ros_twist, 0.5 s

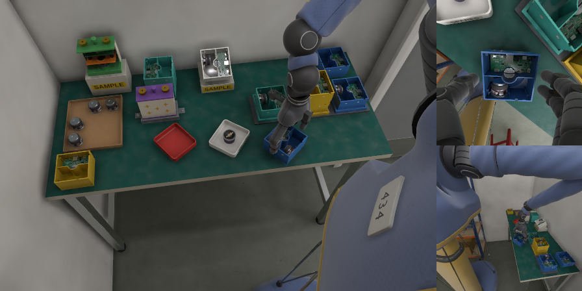R 252 -501 70, 0 0 -100, -45 -89 0, 109, tips 0 -66 177, 15 65 178, -15 65 179. Base. Camera 287 126 980, 15 -50 -85, -96 -27 -1

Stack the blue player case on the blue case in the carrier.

twist: {linear: {x: 0.000, y: 0.000, z: -0.041}, angular: {x: 0.00, y: 0.00, z: 0.00}}
gripper: {position: 0.112}
thumb: {thumb_x: 0.000, thumb_y: 0.000, thumb_z: 0.000}
index: {index_x: 0.000, index_y: 0.000, index_z: 0.000}
middle: {middle_x: 0.000, middle_y: 0.000, middle_z: 0.000}
cmd_vel: {linear: {x: 0.000, y: 0.000}, angular: {z: 0.000}}
